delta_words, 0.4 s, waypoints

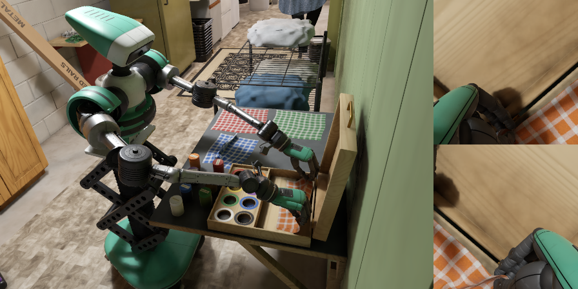R 204 774 748, 31 95 0, 94 -31 -12, 0, tips 15 37 126, 21 50 126, 4 50 127, -13 47 122, -27 49 109. L 267 775 930, 27 95 -17, -84 32 44, 1, tips 14 -41 122, 21 -57 125, 5 -58 125, -12 -53 122, -27 -55 109. Base. Camera 837, -4 55 84, 100 8 0

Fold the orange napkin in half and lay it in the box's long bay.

R left 7 up 9 away 1 tipaway 0t501515495i499492497m500495498r500500500l500500500 L left 7 up 9 away 2 tipaway 0 close 1t501496499i500503499m500501499r500499500l500500500 B500500500
